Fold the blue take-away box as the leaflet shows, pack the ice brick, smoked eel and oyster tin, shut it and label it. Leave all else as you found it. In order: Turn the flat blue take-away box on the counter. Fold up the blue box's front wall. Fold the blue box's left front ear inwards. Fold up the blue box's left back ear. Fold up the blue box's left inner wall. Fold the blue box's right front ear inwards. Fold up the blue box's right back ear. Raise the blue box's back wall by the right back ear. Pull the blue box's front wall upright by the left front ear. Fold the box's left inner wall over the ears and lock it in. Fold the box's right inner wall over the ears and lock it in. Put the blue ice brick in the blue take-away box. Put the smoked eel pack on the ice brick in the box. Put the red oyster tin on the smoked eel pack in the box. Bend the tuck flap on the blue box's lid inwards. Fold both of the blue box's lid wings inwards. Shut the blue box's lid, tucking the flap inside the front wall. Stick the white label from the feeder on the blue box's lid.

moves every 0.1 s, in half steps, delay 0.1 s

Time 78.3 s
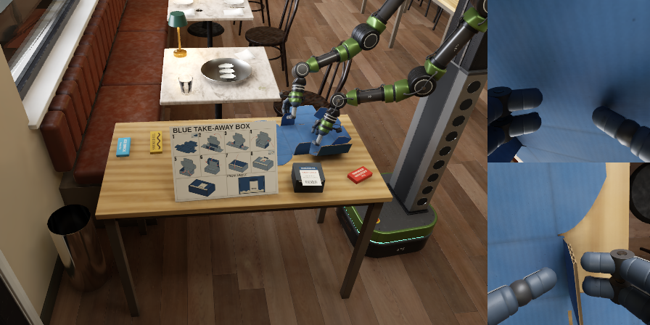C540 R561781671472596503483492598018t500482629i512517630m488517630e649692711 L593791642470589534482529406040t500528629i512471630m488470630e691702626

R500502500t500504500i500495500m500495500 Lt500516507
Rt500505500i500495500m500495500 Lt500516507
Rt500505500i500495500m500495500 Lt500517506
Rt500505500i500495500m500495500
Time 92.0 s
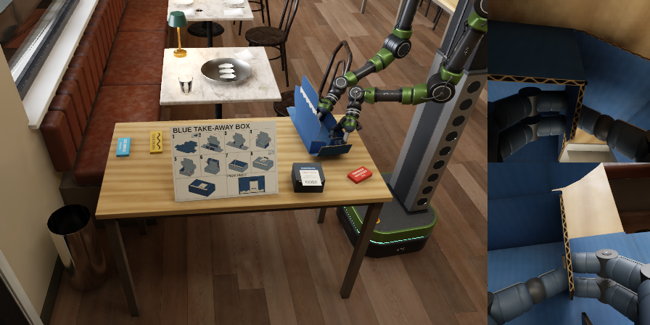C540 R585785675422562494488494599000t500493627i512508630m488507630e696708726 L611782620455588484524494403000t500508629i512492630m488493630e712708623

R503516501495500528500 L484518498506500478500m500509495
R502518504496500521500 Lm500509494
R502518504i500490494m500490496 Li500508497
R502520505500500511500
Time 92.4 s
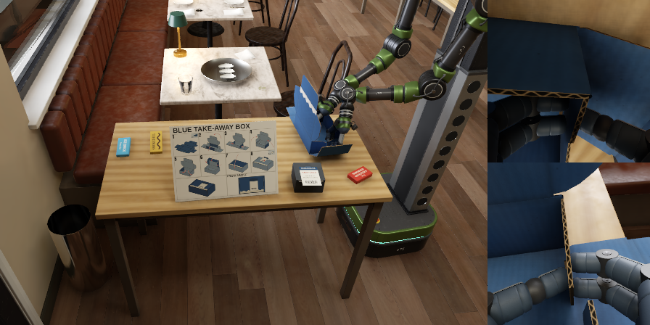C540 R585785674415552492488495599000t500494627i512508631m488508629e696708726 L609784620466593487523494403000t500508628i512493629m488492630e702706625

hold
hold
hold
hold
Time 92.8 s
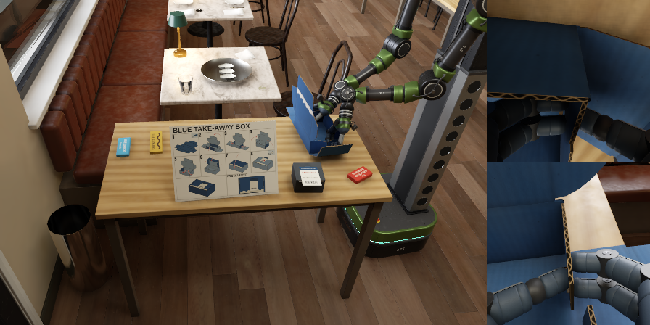C540 R584784674413549492488494599000t500494627i512508631m488508629e695708726 L609785620467593487523494403000t500508628i512493629m488492630e702706625

R511530506499502498500 Lt500490494i500507497m500508495
R512532508498502496500 L498500501t500496498i500503499m500504498
R512532508498502496500 Lt500501500i500499500m500499500
Lt500502500i500498500m500498500
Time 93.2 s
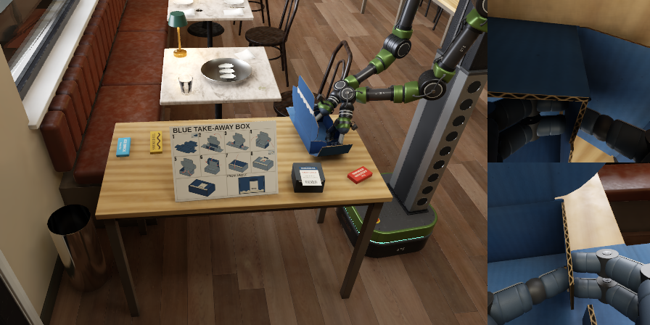C540 R584784674414550492488494599000t500494627i512508631m488508629e695708726 L609784620467593487523494403000t500508629i512492629m488492630e702706625

L497500499t500503500i500497500m500497500
L500494500t500504499i500496500m500496499
L511460506t500511500i500490501m500490500
R510528507 L526420510501502502500t500504500i500496501m500496500
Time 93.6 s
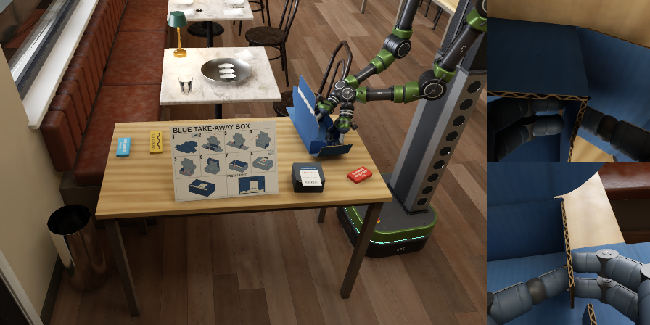C540 R584784674414551493488494599000t500494627i512508631m488508629e695708726 L609784620467593486523494403006t500512628i512489629m488489630e702706625

L544386507512506508500t500510501i500489501m500490501
L557374495524512516500t500514501i500486501m500486501
L563374468534516522500m500487500
L562382442538518527500t500508500
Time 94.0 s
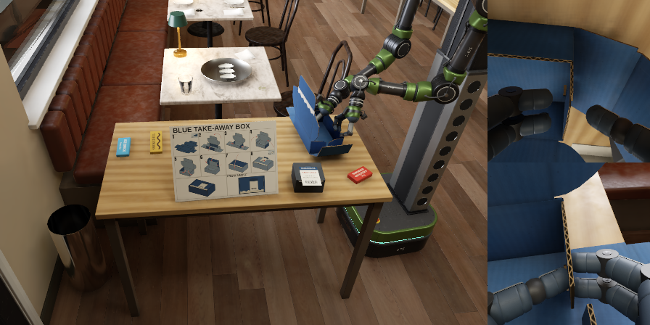C540 R584784674414551493488494599000t500494626i512508631m488508629e695708726 L617766621461592495519503402033t500526630i512476631m488476631e715708622

L554402409539520529500
L542424392536518528500
L525452413525512522500m500499500
L511476449
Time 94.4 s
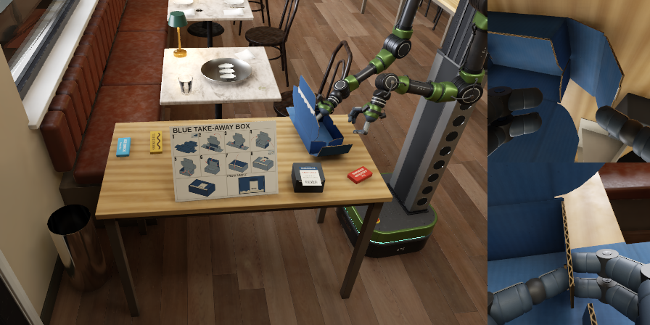C540 R584784674414551493488494599000t500494627i512508631m488508629e695708726 L625750607449584520507527404043t500531629i512471631m488471630e736707620

L501492482502502505500
hold
L496502500
hold
hold
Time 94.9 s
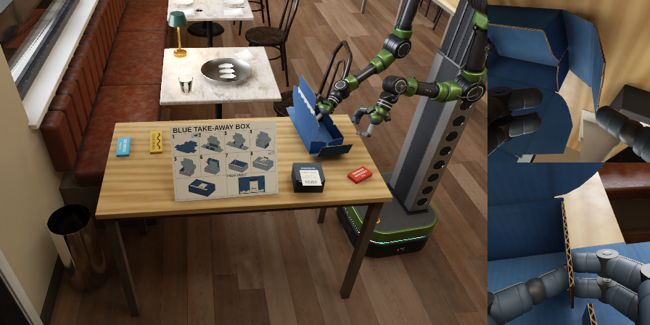C540 R584784674414551493488494599000t500494627i512508631m488508629e695708726 L626748603446581523504530405043t500531629i512471631m488470630e739707623

hold
L493506499
L491506500
hold
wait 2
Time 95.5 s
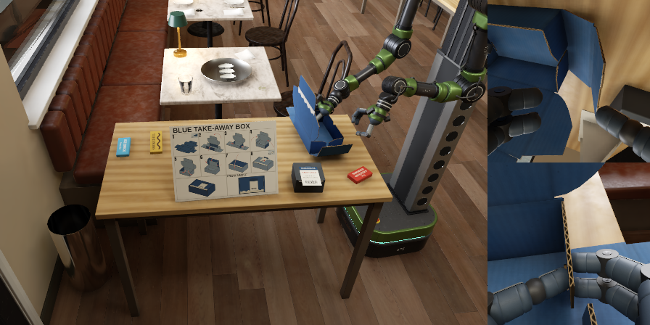C540 R584784674414551493488494599000t500494627i512508631m488508629e695708726 L626749603446581523504530405043t500531629i512471631m488470630e739707623

L467528460507502497500
L439554420513506494500
L416576388518508492500
L412586379520510491500
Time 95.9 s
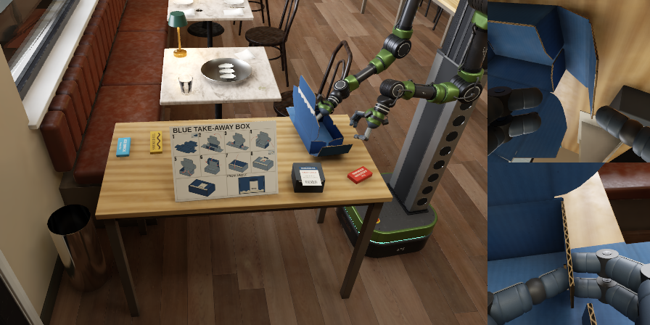C540 R584784674414551493488494599000t500494627i512508631m488508630e695708726 L622752599447581526503533405043t500531629i512471631m488470630e733708623

L422600388520510491500
L437610410519508494500
L455608461521508497500
L466590517522510501500
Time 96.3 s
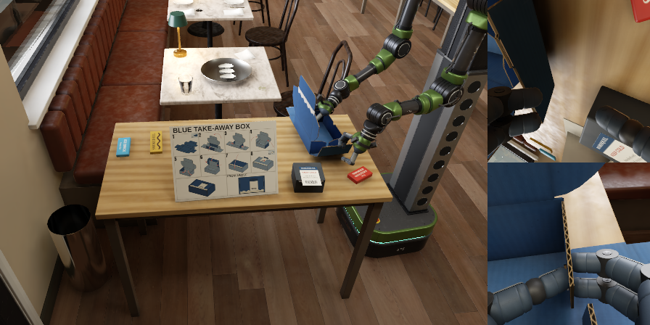C540 R584784674414551493488494599000t500494627i512508631m488508629e695708726 L609768581453579539499544410043t500531629i512471631m488470630e711707614

L470546570528514505500
L468502606532516508500
L463478621534516507500
L464476627531514506500
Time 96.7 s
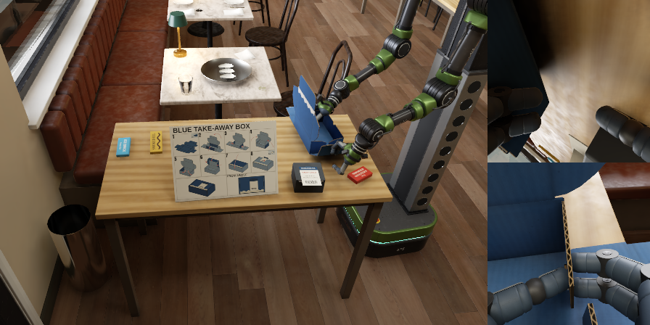C540 R584784674414551492488494599000t500494627i512508631m488508629e695708726 L604777588455571554492557418043t500531629i512471631m488470630e704706610

L465488624522510506500
L473498617508504503500i500499499
L495514609484492498500
L516524602459480496500
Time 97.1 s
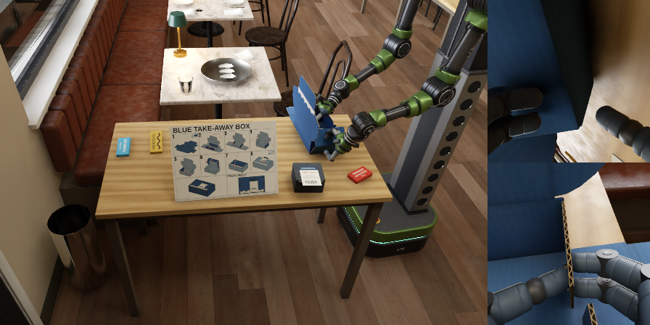C540 R584784674414551492488494599000t500494627i512508631m488508629e695708726 L599774608456561566485567427043t500531629i512471630m488470630e704706613

L519526579441472491500i500499501
L506524554430468489500
L490526526426464486500
L483532512426464486500t500496500i500499501m500504500
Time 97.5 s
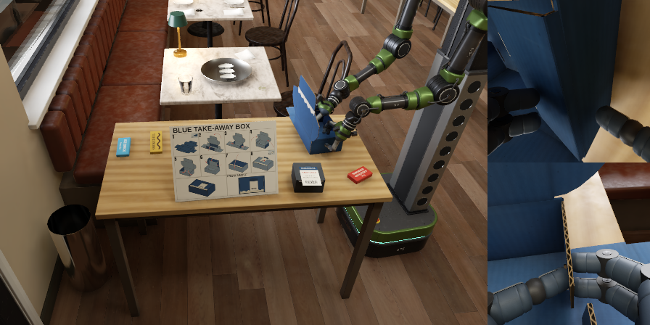C540 R584784674414551493488494599000t500494627i512508631m488508630e695708726 L601778622453578541498546411044t500531629i512469630m488470630e711708619

L490532502439468494500t500495500m500510500
L500528500451476504500t500499500i500501500m500501500
L505526496468486512500t500497499i500505499m500500499
L504524494479492518500t500497498
